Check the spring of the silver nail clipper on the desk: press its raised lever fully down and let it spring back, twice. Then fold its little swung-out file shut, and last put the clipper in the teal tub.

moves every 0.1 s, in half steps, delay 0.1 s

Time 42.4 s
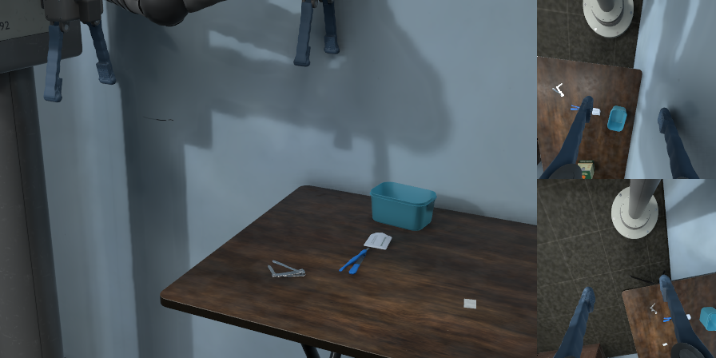C521 R418594598500600500549500587124e356532541 L524595670500600500549500587124e450561648

hold
R510506497500502498500
R525514494500508494500
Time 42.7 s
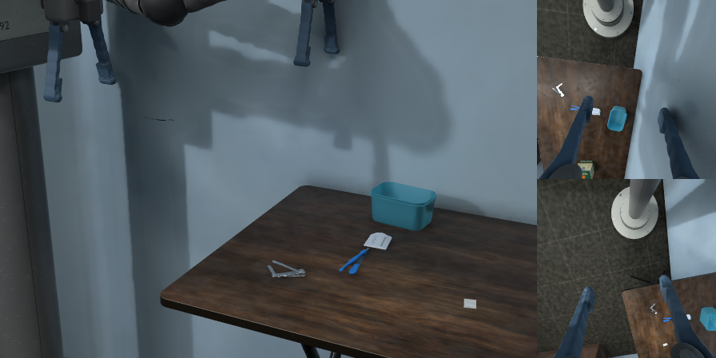C521 R418594598500600500549500587124e357532541 L524595670500600500549500587124e450561648

R553528486501516490500
R586546480503526484500
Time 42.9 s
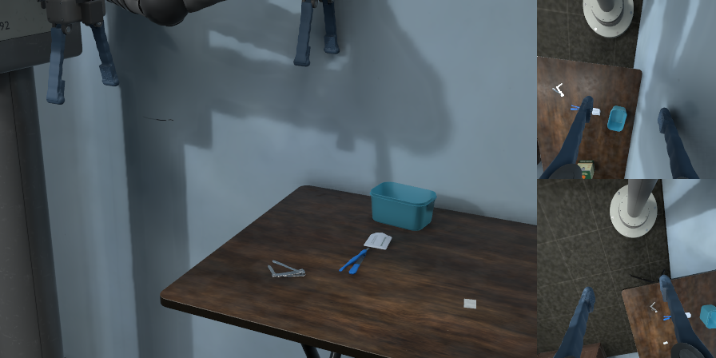C521 R421596597502600500552499585124e357533541 L524595670500600500549500587124e450561648

R612562472506534478500
R631572467506540474488
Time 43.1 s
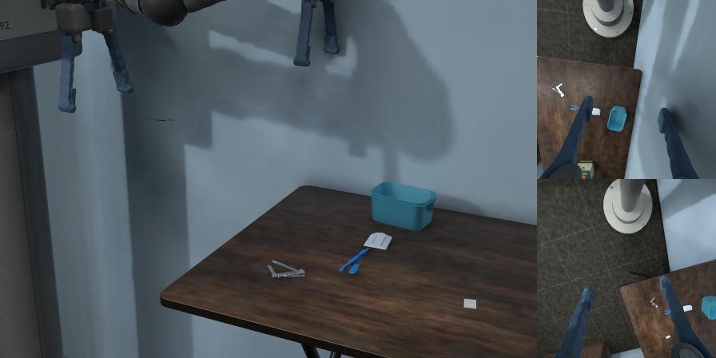C521 R430600595507600501559495580124e360537541 L524595670500600500549500587124e450561648

R637578464508542471500
R641580466510544471470
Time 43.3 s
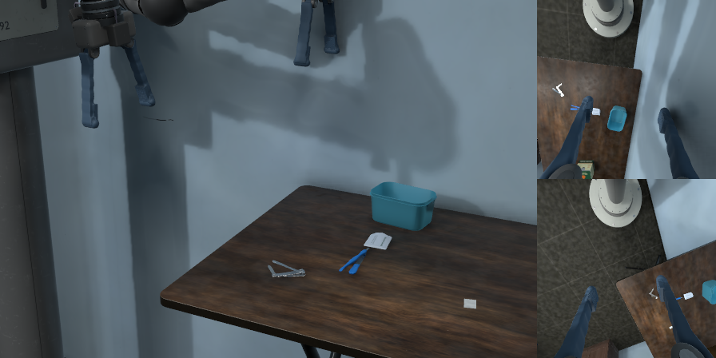C521 R440606592514599502568489573112e364542542 L524595670500600500549500587124e450561648

R641582464512544469500
R641584464512544469460
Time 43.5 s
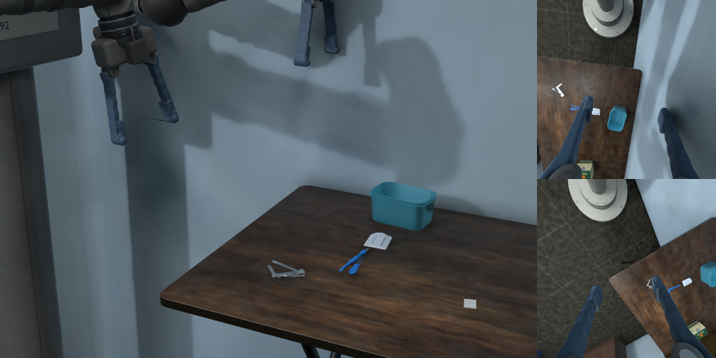C521 R452613590522598503575481564083e367549543 L524595670500600500549500587124e450561648

R639586464514542469467e534600523
R637588466516542469460
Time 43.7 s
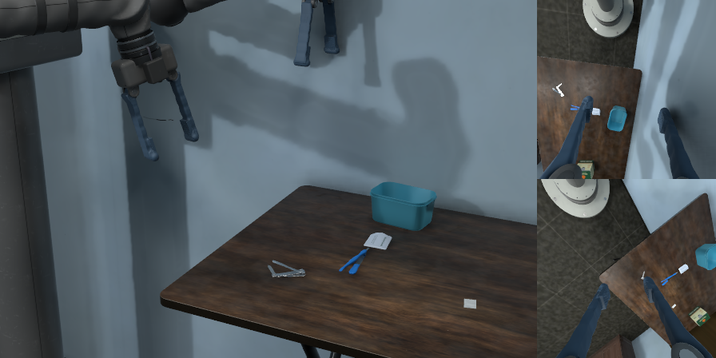C521 R463619587530595503580473553051e370556545 L524595670500600500549500587124e450561648

R637592466518542469468
R633594465520542469466
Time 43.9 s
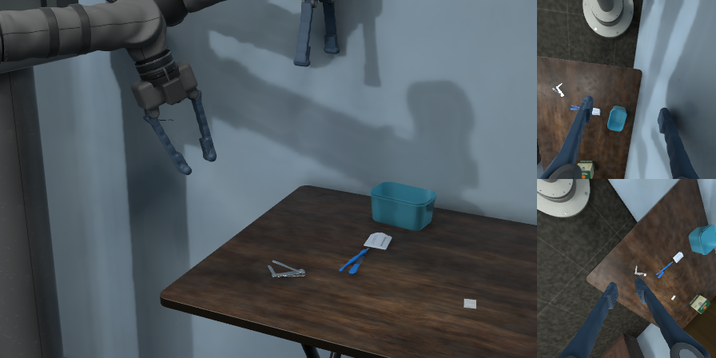C521 R474627584537593504583464542019e373564547 L524595670500600500549500587124e450561648

R631598467520540469500
R627604467522540471500
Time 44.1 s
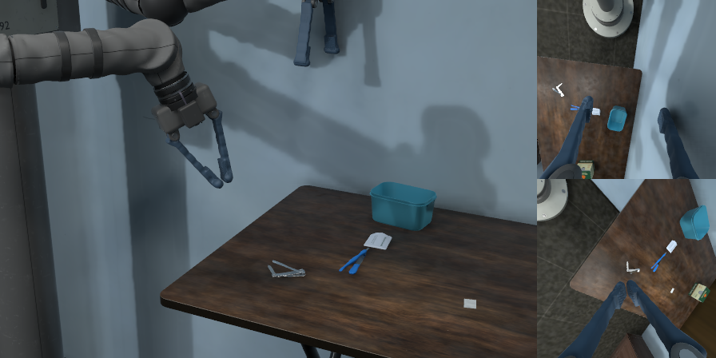C521 R485634581545589505584456531000e377572551 L524595670500600500549500587124e450561648

R616608470520536473500
R606610471518530477500
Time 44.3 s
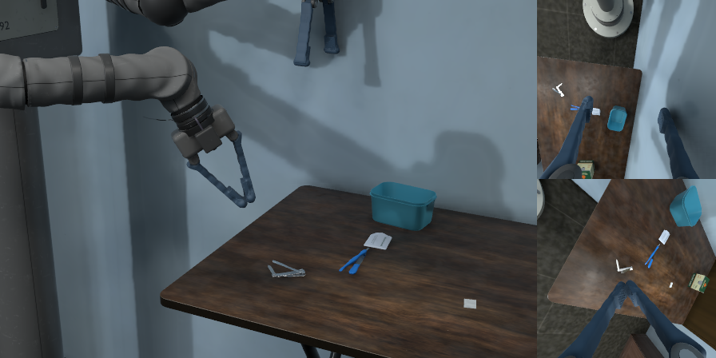C521 R495643579551586506584449519000e380580556 L524595670500600500549500587124e450561648

R586600478513522481500
R561582482
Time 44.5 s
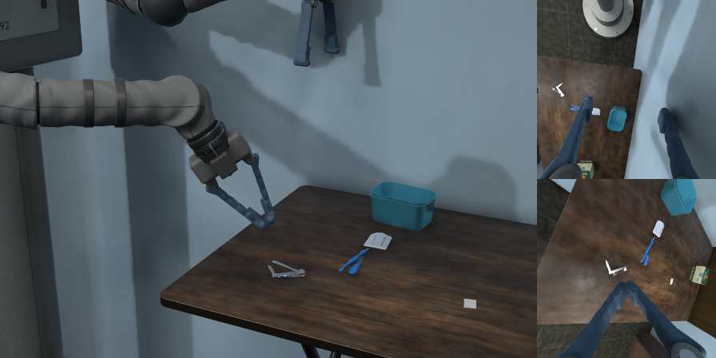C521 R502651577556583506582444511000e384586562 L524595670500600500549500587124e450561648

R537554489
R519528493
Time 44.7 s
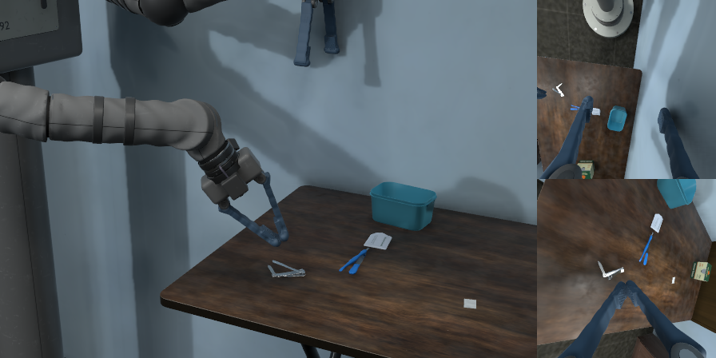C521 R506657576558582506581442508000e386589566 L524595670500600500549500587124e450561648

hold
R502504500500502498500
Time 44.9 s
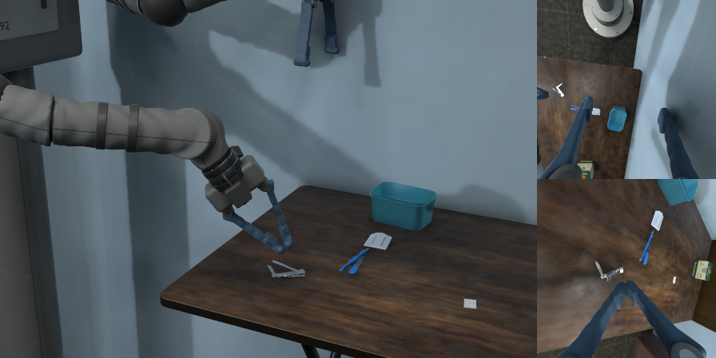C521 R507658576558581506581442508000e387590567 L524595670500600500549500587124e450561648

hold
hold
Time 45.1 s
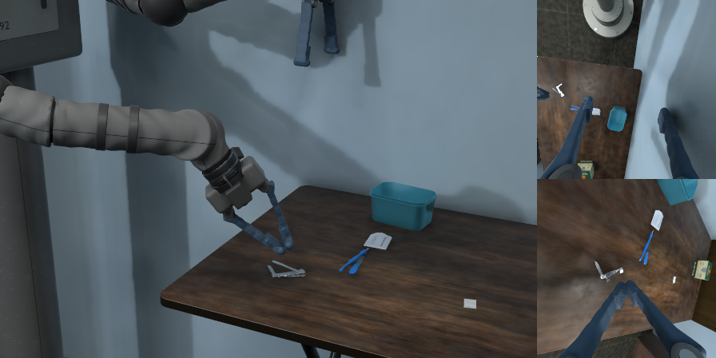C521 R507658576559581505581441507000e387590567 L524595670500600500549500587124e450561648

hold
R499504510
R497512520500498500500
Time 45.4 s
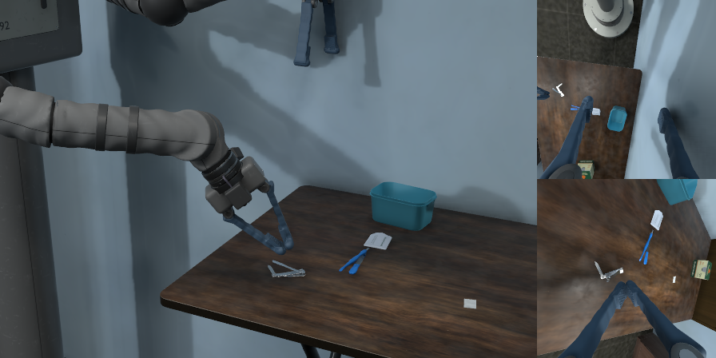C521 R507658576559581505580441507000e387590567 L524595670500600500549500587124e450561648

R496528526
R496540526500496500500
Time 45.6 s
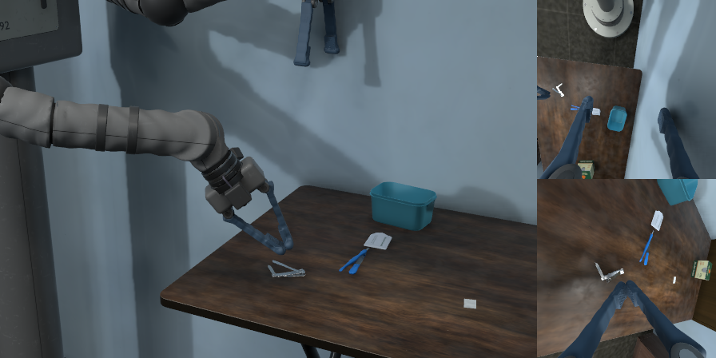C521 R507659577559581506581441507000e387591568 L524595670500600500549500587124e450561648

R497548520
R495548512
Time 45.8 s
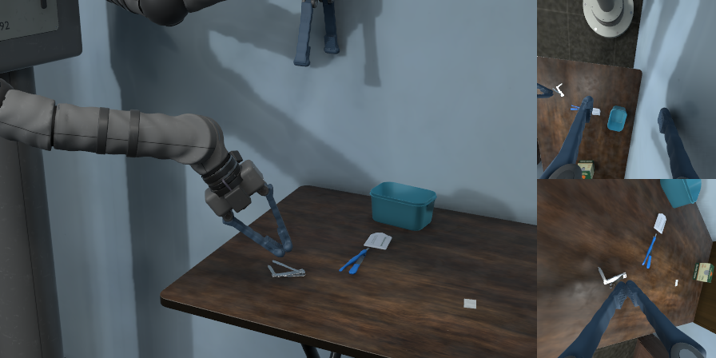C521 R507663579559581506580441508000e387593569 L524595670500600500549500587124e450561648

R496546506
R496540502
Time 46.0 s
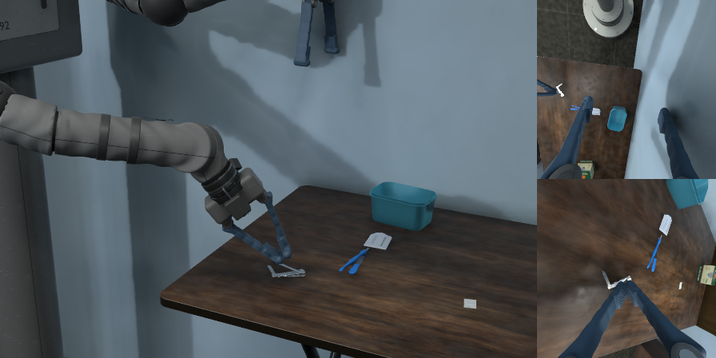C521 R506666580559581506580441508000e387595571 L524595670500600500549500587124e450561648

R496536502
R496532500
